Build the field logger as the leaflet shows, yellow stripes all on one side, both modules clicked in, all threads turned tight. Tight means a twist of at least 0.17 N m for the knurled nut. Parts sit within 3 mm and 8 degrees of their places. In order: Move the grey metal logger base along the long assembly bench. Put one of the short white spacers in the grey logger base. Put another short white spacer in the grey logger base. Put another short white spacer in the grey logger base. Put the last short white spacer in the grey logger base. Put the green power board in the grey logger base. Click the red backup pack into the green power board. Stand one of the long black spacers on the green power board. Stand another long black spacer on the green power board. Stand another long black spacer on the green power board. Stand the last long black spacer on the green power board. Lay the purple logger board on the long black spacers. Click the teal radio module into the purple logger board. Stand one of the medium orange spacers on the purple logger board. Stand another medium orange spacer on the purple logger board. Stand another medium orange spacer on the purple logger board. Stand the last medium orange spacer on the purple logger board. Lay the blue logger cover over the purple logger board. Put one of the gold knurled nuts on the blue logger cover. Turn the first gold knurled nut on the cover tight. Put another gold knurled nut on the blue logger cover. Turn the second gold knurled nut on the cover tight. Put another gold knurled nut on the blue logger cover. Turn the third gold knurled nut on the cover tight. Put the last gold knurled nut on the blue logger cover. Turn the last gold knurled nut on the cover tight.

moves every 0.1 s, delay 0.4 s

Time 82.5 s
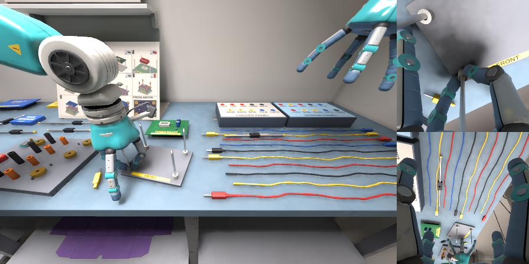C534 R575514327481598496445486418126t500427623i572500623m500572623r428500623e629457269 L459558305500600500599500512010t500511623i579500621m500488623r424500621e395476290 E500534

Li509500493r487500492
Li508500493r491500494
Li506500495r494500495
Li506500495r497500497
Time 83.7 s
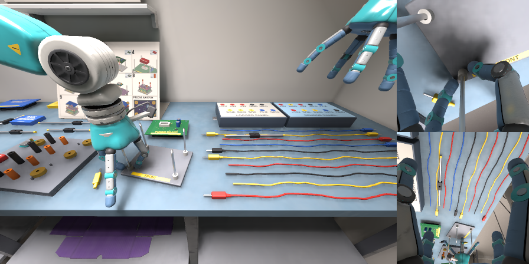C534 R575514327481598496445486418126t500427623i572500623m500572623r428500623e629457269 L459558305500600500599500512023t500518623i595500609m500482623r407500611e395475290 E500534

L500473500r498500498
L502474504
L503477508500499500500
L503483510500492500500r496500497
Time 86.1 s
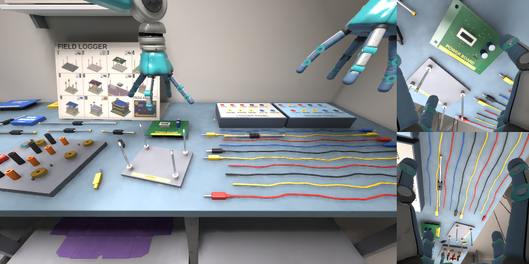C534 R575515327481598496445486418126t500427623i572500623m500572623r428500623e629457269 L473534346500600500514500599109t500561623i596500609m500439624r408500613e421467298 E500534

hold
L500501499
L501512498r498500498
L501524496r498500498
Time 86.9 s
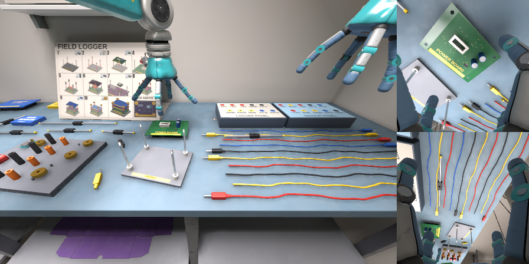C534 R575515327481598496445486418126t500427623i572500623m500572623r428500623e629457269 L475539349500600500503500600109t500561623i596500609m500439624r409500613e425470299 E500534

L501520499
L500514499
L500506499r497500497
L500501499r497500497
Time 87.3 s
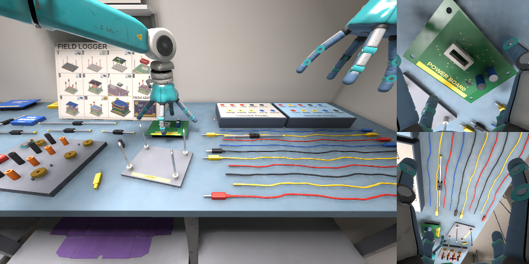C534 R575515327481598496445486418126t500427623i572500623m500572623r428500623e629457269 L475555348500600500503500600109t500561623i596500609m500439624r410500614e427479298 E500534

Lr497500497
Lt500496500m500503500
Lt500488500m500511500
hold
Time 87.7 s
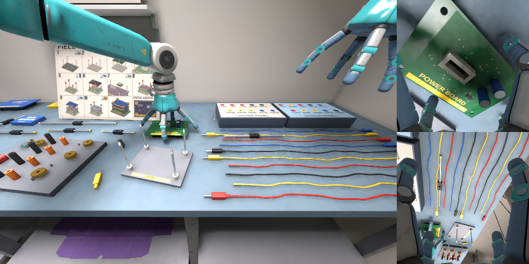C534 R575515327481598496445486418126t500427623i572500623m500572623r428500623e629457269 L475560348500600500503500600109t500561623i596500609m500439624r407500611e429483297 E500534

Lt500491500m500511500
Lt500495500m500509500
Lt500503500i499500501m500506500r497500498
Lt500496500i495500504m500514499r500500499
Lt500490500m500520498r503500502
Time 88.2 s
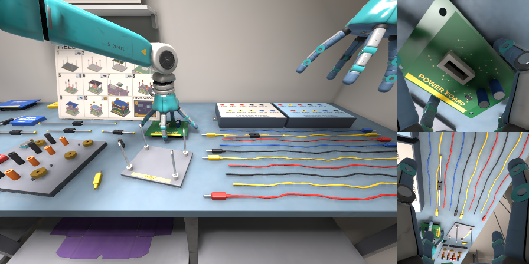C534 R575515327481598496445486418126t500427623i572500623m500572623r428500623e629457269 L475560348500600500503500600093t500552623i596500609m500446624r407500611e429483297 E500534

Lt500487500i495500504m500517499r505500504
Lt500480498i495500504m500519497r505500504
Lt500479497i495500504r505500504
Lt500480497i494500504r506500504
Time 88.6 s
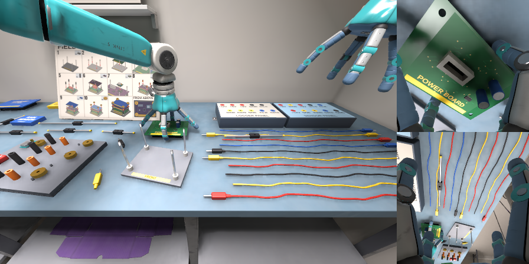C534 R575515327481598496445486418126t500427623i572500623m500572623r428500623e629457269 L475560348500600500503500600089t500553623i595500609m500451623r406500611e429483297 E500534

Lt500484497i494500504m500518497r506500504
L500497499t500484498i494500504r506500504
L500490499t500485498i494500503r506500503
L500481499t500485498i494500503m500516498
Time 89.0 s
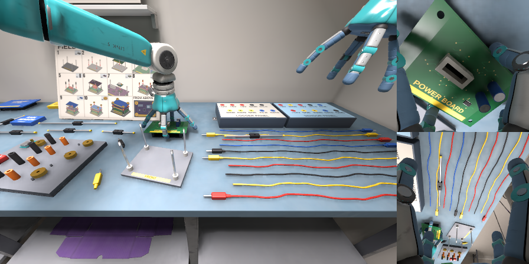C534 R575515327481598496445486418126t500427623i572500623m500572623r428500623e629457269 L475560348500600500503500600078t500549624i589500614m500458622r411500615e429483297 E500534

L500472499t500486499m500515499r503500502
L500463499t500487499i495500502m500514499r504500502
L500456497i495500502
L500454492t500486498m500516498r502500501
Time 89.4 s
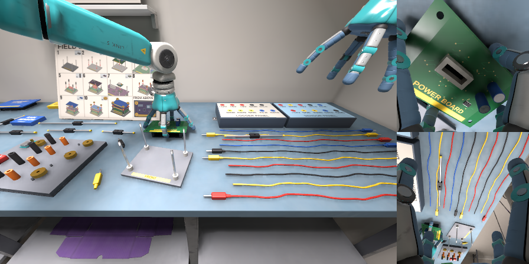C534 R575515327481598496445486418126t500427623i572500623m500572623r428500623e629457269 L475559348500600500503500600077t500549623i583500619m500458622r418500619e429482297 E500534

L501459480501502499500t500483498m500517498r501500500
Re500501500 L501469467503505499500e473472496
L501482457505507500500t500485498r501500500
L501493451505507500500
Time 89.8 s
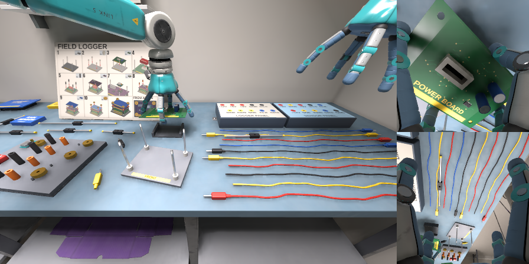C534 R575515327481598496445486418126t500427623i572500623m500572623r428500623e629457269 L475544348500600500503500600078t500549623i579500620m500457622r422500621e425473298 E500534

L502498449505507499500
L502499452504507499500t500484498m500518497r501500500
L501502461503506500500
L501506471502505500500
